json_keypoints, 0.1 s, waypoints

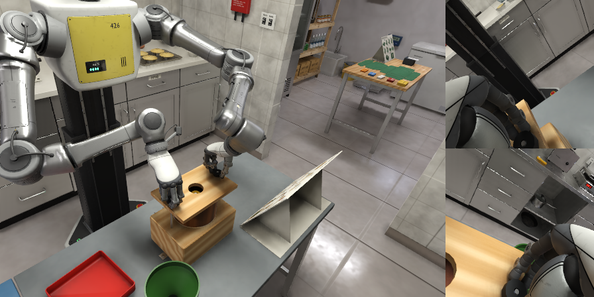R 600 -82 254, 0 0 -100, 97 -24 0, 26, tips 15 29 135, 26 72 136, 6 72 136, -11 43 71. L 602 117 255, 0 0 -100, 100 1 0, 27, tips 15 -29 135, 26 -72 136, 6 -72 135, -11 -44 72. Base. Camera 1099 -467 865, -53 64 -56, 72 69 10
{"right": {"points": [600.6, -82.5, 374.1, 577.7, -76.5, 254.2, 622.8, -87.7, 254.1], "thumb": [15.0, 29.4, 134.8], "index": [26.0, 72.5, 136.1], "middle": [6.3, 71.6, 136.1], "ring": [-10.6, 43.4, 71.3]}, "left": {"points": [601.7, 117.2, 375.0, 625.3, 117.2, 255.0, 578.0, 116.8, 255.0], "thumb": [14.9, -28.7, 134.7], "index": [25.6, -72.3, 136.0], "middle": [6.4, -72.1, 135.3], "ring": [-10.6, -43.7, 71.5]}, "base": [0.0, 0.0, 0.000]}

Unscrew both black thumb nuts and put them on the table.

{"right": {"points": [600.0, -82.8, 374.1, 584.7, -80.4, 254.2, 614.3, -84.5, 254.1], "thumb": [16.0, 40.9, 131.1], "index": [25.0, 63.3, 133.6], "middle": [6.3, 65.6, 133.0], "ring": [-10.7, 43.6, 70.1]}, "left": {"points": [602.0, 117.5, 374.7, 617.2, 118.9, 254.7, 586.5, 115.7, 254.8], "thumb": [16.4, -42.2, 131.2], "index": [24.6, -65.2, 133.9], "middle": [6.5, -67.7, 133.3], "ring": [-10.6, -43.7, 69.6]}}
